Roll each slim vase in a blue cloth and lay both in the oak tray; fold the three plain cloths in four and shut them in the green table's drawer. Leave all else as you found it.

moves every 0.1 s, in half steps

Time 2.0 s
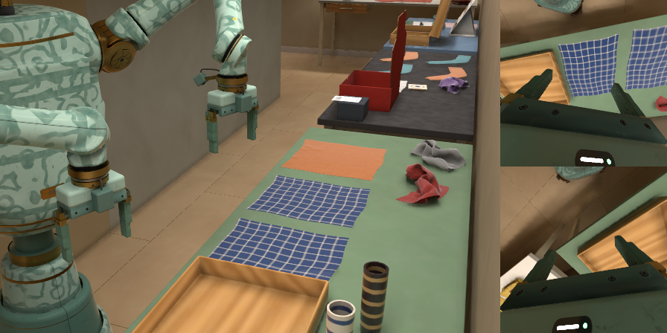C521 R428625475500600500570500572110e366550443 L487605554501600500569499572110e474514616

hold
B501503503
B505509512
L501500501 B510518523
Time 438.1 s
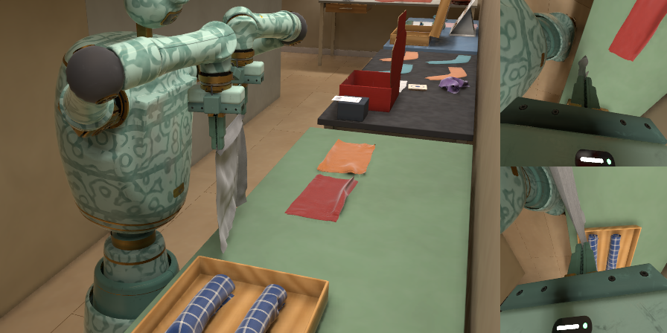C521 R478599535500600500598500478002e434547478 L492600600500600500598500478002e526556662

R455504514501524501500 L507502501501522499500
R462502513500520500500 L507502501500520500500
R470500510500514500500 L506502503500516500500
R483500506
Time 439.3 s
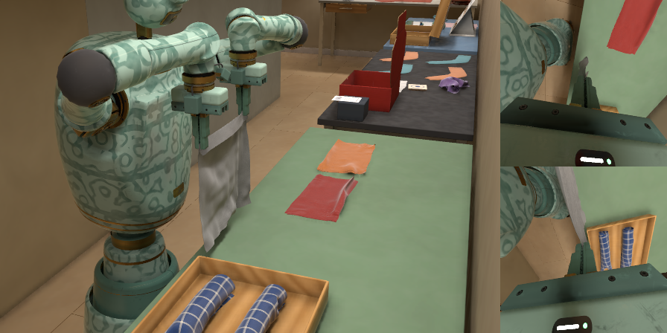C521 R470600537500600500594500466002e430548477 L493601600500600500594500466002e527559662

hold
hold
hold
hold
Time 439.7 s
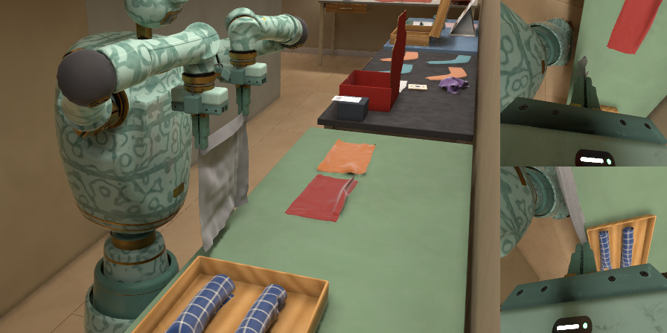C521 R470600537500600500594500466002e430548477 L493601600500600500594500466002e527559662

hold
hold
hold
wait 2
R504508499 L504508499
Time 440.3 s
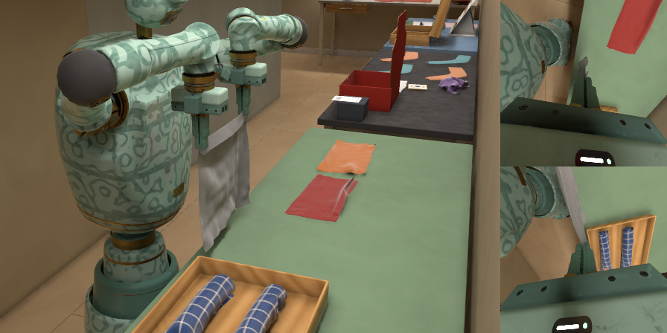C521 R470600537500600500594500466002e430548477 L493601600500600500594500466002e527559662

R507518499 L508518497500502500500
R511526497 L511526497
R513528496 L513526496
R517526494499502499500 L516526493499500499500
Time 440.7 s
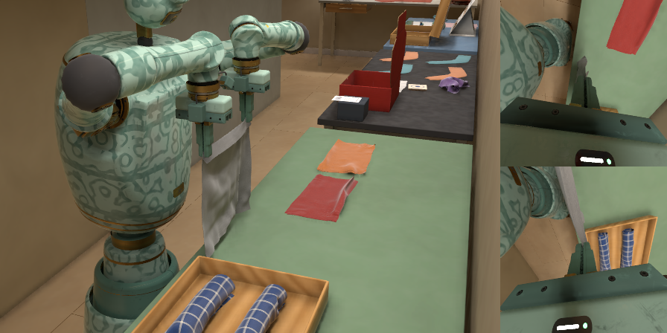C521 R473605537500600500594501466002e432550476 L496606599500600500594500465002e528563662

R518524493 L518524493
R523524491 L523524491
R524524490e508506503 L525524489e507534499
R528524489 L528524489
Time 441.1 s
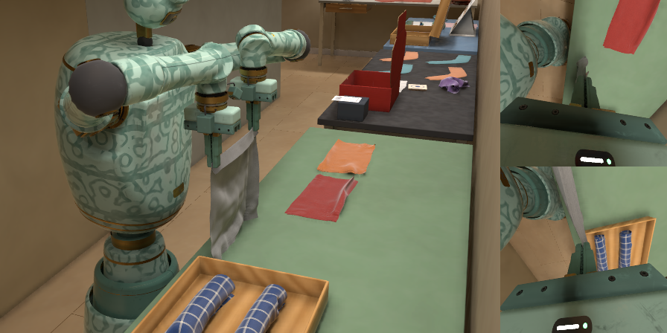C521 R477611535500600500594500465002e435552476 L501611598500600500594500465002e529569662

R528524489 L528524489
R530524490 L528524489
R528528489500500500500 L528526489
R531530489 L531528489499500501500
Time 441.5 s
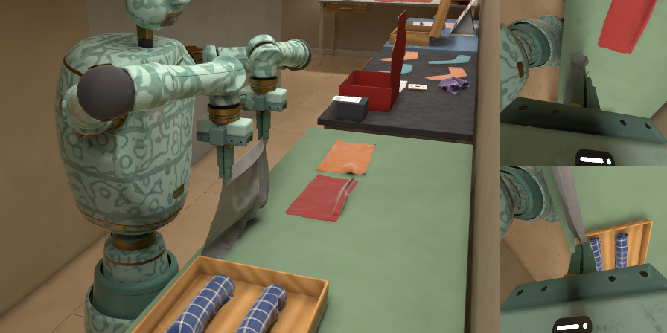C521 R484616532500600500594500465002e438555477 L507617595500600500594500465002e530575661

R531530489501500501500 L532530487
R532530487 L532532487500500503500
R532532487500500503500 L531532486
R532534487 L532532487501500501500e499538490
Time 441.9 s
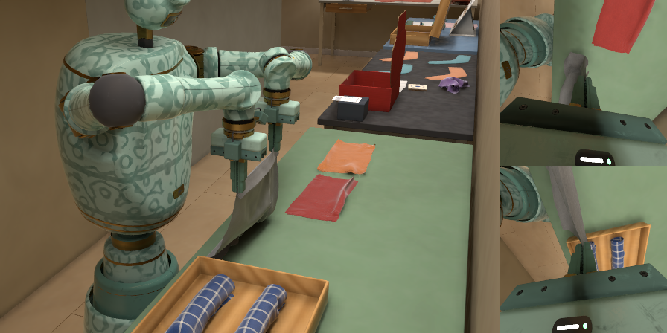C521 R491623530498600501594502465002e443558478 L514624592498600500594502465002e530582661

R534534486501500501500 L532532487501500501500
R534534486501500501500 L534534486500500503500
R532534487500500503500 L534534486500500503500
R531534489500500503500 L532532487
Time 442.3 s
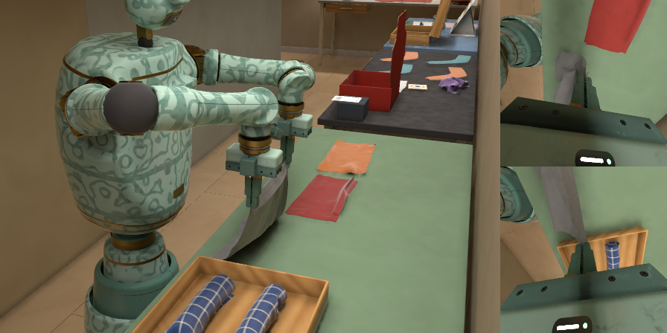C521 R499631527496600501594504465002e448562479 L522631590495600502594505465002e530590659

R531534489 L532532487500500500500
R532532487501500501500 L531534486500500503500
R532534487 L531534486
R532536487501500501500 L532534487501500501500
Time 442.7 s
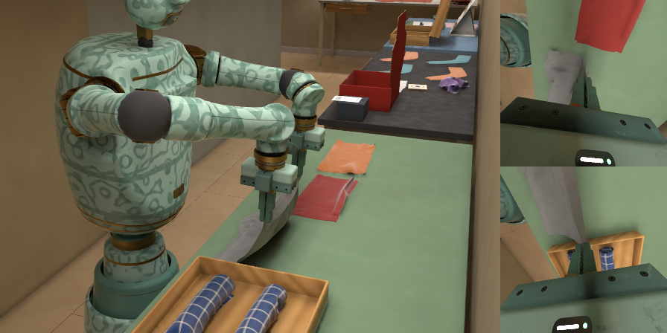C521 R506638524494600502594507465002e453566481 L529639587493600502594507465002e529596656

R532536487 L532534487
R532536487500500503500 L532534487500500500500
R531534489 L532536487499500501500
R531534489 L532534487500500503500e490532479
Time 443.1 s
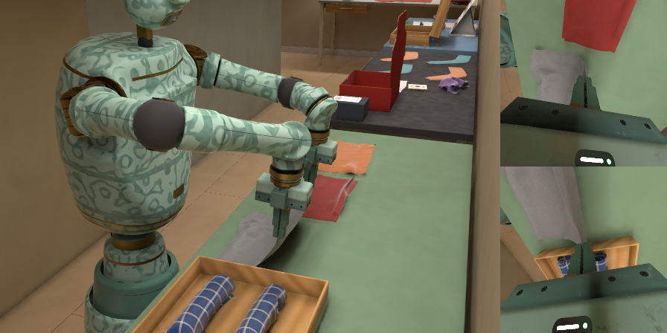C521 R513646522492600503593509465002e458571484 L536647584492600503593508465002e528602652

R530532487500500500500 L530532487
R528532489501500501500 L527530487500500500500
R528530489 L528530489500500500500
R527528490500500503500 L527528490500500503500
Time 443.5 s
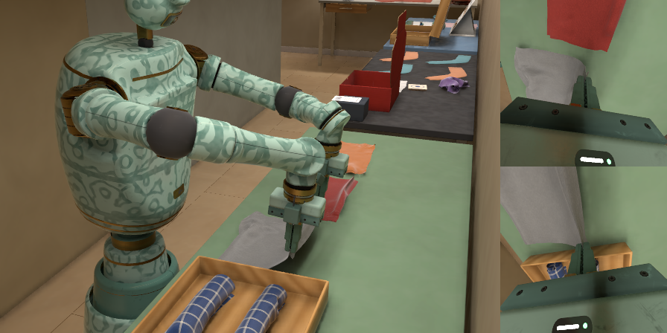C521 R520653519491599504593510465002e463576487 L543654582490599503593510465002e526607648

R527526490 L527528490
R527526490 L525526489501500501500
R525526489501500501500 L525524489
R524524490 L524524490500500500500
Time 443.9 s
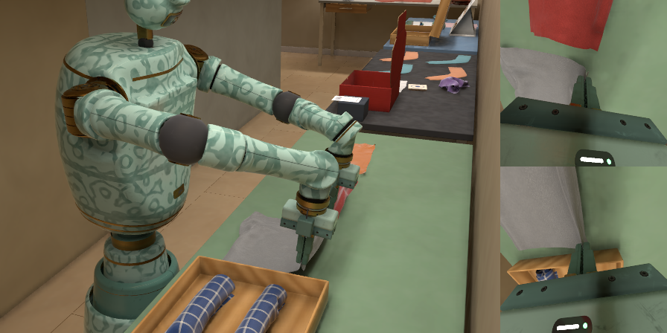C521 R526659517489599504593512466002e468580492 L549660580488599504593513466002e524609642

R523524491500500503500 L523524491499500501500
R521522493 L523520491
R521520493 L523518491501500501500
R520516491 L520518491
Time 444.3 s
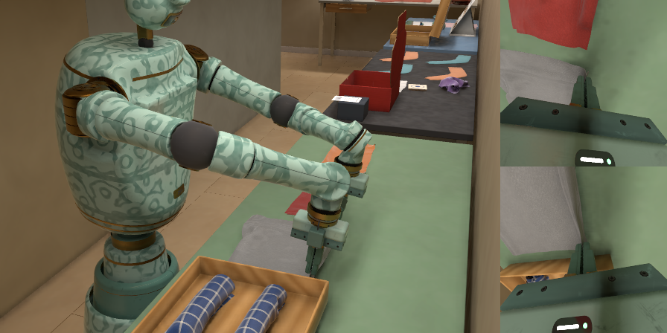C521 R531664515487599505593514466002e472585497 L554665578486599504593514466002e522609636

R517514491 L518516493
R517514494 L518514493
R517512494 L516510493
R513510496 L513508493
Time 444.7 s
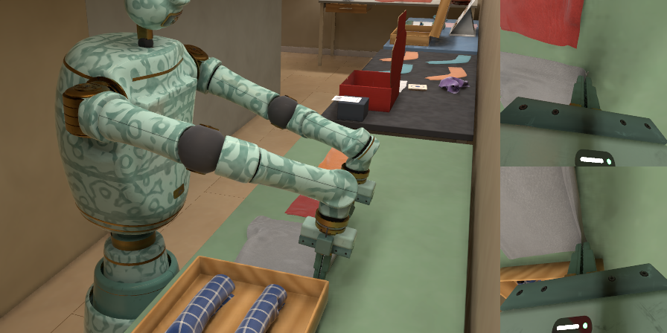C521 R535667514487599505593514466002e474588501 L558668576486599505593515466002e520608630

R510508496 L510508496
hold
L501500501
hold
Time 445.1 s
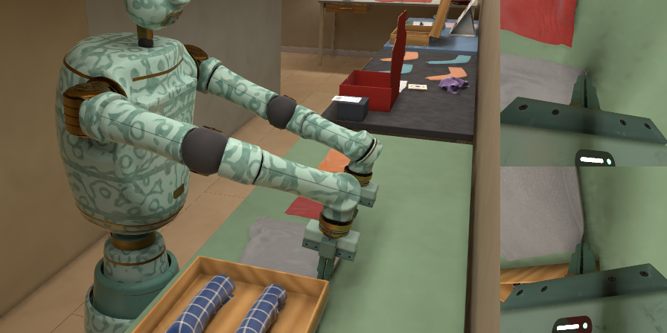C521 R536669513487599505593514466002e475589502 L559669576487599505593514466002e519608627

hold
hold
R508492497497500492500 L507492496497500492500
R517486494494500483500 L516484493493500482500
R521480493491500477500 L521480493490500476500
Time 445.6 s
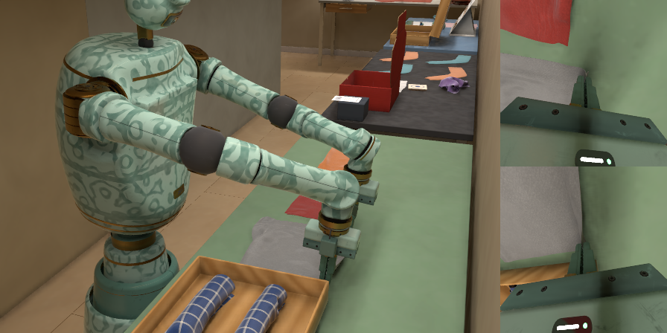C521 R538667512493600503594507465002e474588500 L561668575493600503594507465002e520608630

R523478491490500473500 L523480491489500475500
R524482493490500470500 L523482491489500472500
R523484491489500469500 L520486491487500470500
R518488493489500469500 L518490493487500470500
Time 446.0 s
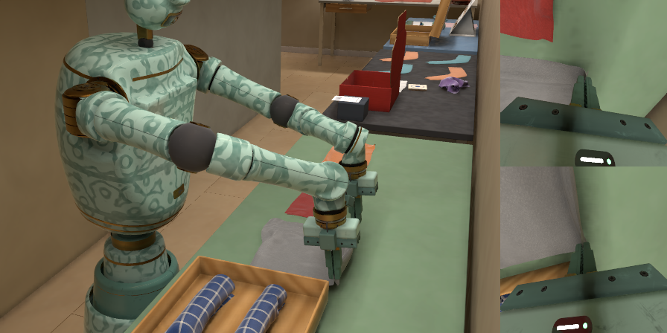C521 R543664510514599494593485466002e470584494 L566664573514599495593485466002e522610638

R516490496490500470500 L517490494487500470500
R510496499493500479500 L510494496491500477500
R503500500496500487500 L501502499496500487500
R499508501497500492500 L497510500497500492500
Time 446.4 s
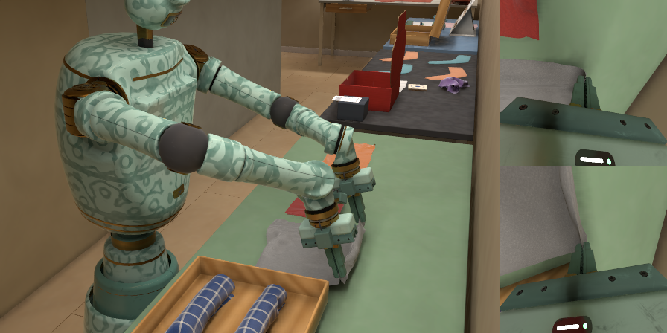C521 R545663510530595489589468467002e467584491 L568664572530595489589468467002e522613644

R494514503499500493500 L496514501497500494500
R492518503499500496500 L493516504499500496500
R492518503 L492516503
R490516504499500499500 L492516503499500499500
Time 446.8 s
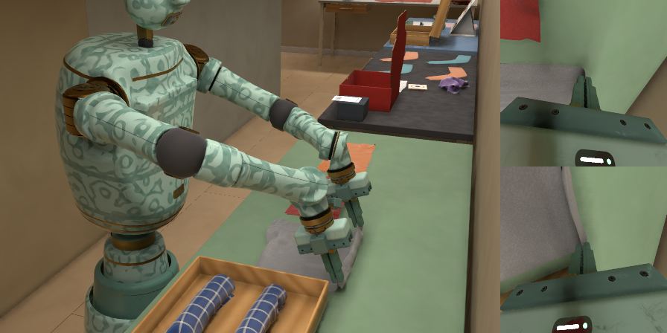C521 R544666510533594488588465467002e466586490 L567667573533594488588465467002e522616646

R490512504 L492512503
R490510504 L489510506
R489508503 L487510504
R489508503 L490508504
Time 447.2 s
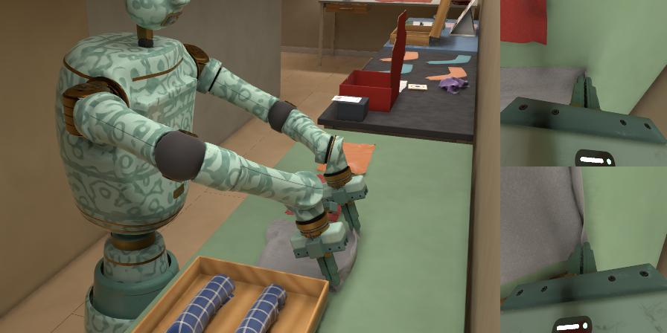C521 R542669511534593487587464468002e465587489 L565670573534593487588464468002e521617647

R492506503 L492504503
hold
L499500501
hold
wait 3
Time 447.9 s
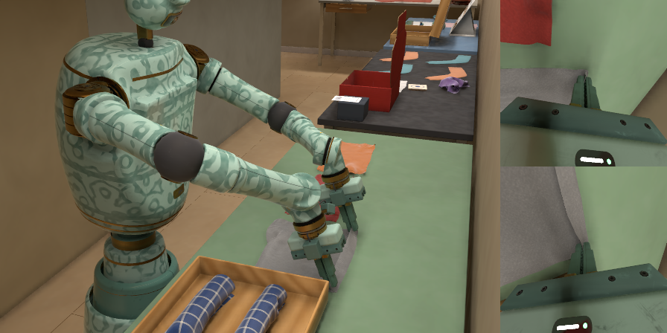C521 R541670511534593487587464467002e465587489 L564671574533593487588464468002e521618648

R503500497503500508500 L504500499503500508500
R508502494507500518500 L510502496507500518500
R511502494509500525500 L513502496510500524500
R510502496509500528500 L510502496513500527500
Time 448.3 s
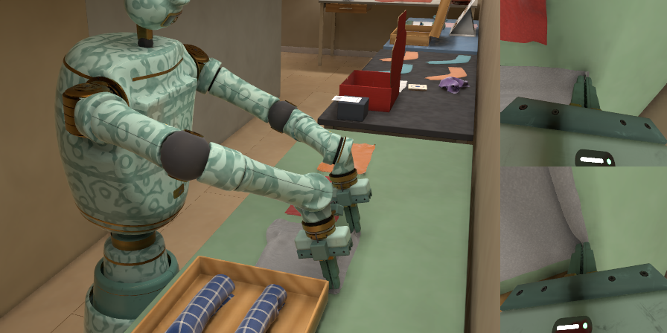C521 R543670510522597491591476466002e468588493 L566671573523597491591476466002e521615642

R507502499510500530500 L507502496511500528500
R504506499511500528510 L503506497510500527510
R501508499509500523504 L500508500509500520504
R500508500506500514500 L500508503506500514500
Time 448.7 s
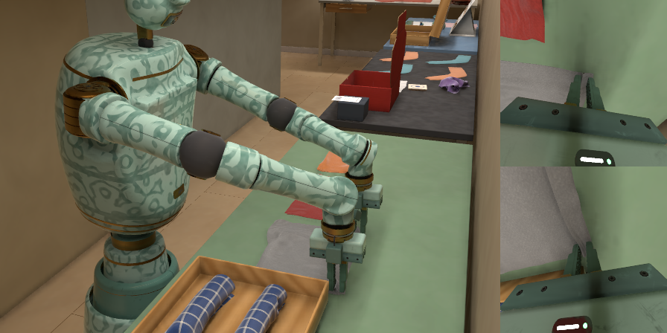C521 R544671510504600498594496465011e475591502 L567672573505600498594495465012e519610629

R497504500501500507505 L499504501503500508507
hold
hold
R501504499499500499509 L501500501501500499508
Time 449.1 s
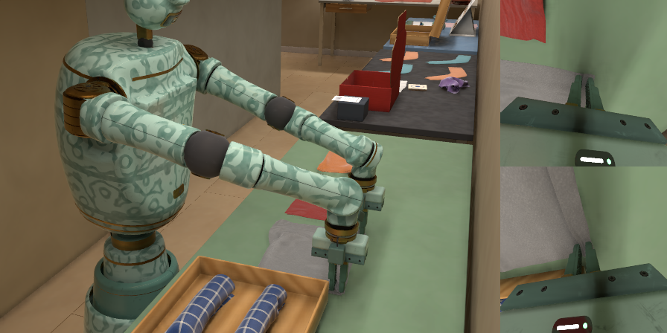C521 R544672510499600500594501465009e476592505 L567673573499600500594500465010e518608625

hold
R500504497500500500508 L501502499500500500508
hold
R499504499500500500508 L500500500500500500508
